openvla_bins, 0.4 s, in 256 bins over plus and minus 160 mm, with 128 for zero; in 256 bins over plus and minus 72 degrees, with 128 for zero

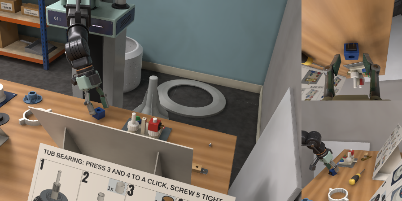R -193 29 1310, 31 93 19, 64 -35 68, 56. Base. Camera 752, 8 -85 -51

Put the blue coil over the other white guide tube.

127 131 130 128 128 128 148 128 128 128
